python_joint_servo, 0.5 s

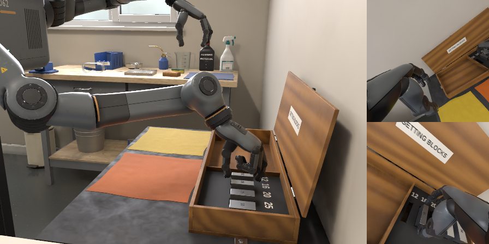R joints 41 14 -32 65 5 -68 52, 719 -132 48, -1 1 -100, 97 -25 -1, 35, tips 17 11 124, 27 81 125, 6 44 75, -13 40 66. L joints 75 90 -63 128 72 -69 63, 563 223 337, 0 0 -100, -100 0 0, 53, tips 17 -12 124, 27 -82 125, 6 -82 125, -16 -82 121. Torso joints 707. Base. Camera 652 -824 368, -10 96 -27, 99 11 1
right.servo_j([0.711, 0.241, -0.561, 1.131, 0.093, -1.184, 0.911])
right.gripper.move(0.035)
right.move_thumb(0.017, 0.011, 0.124)
right.move_index(0.027, 0.081, 0.125)
right.move_middle(0.006, 0.044, 0.075)
right.move_ring(-0.013, 0.040, 0.066)
left.servo_j([1.301, 1.565, -1.092, 2.241, 1.251, -1.209, 1.096])
left.gripper.move(0.053)
left.move_thumb(0.017, -0.012, 0.124)
left.move_index(0.027, -0.082, 0.125)
left.move_middle(0.006, -0.082, 0.125)
left.move_ring(-0.016, -0.082, 0.121)
torso.move(0.707)
base.move(0.000, 0.000, 0.000)

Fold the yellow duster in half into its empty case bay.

right.servo_j([0.678, 0.222, -0.551, 1.387, 0.065, -1.400, 0.896])
right.move_thumb(0.016, 0.011, 0.124)
right.move_index(0.026, 0.081, 0.125)
right.move_ring(-0.013, 0.041, 0.066)
left.servo_j([1.295, 1.572, -1.093, 2.247, 1.248, -1.202, 1.097])
left.gripper.move(0.054)
left.move_middle(0.006, -0.083, 0.125)
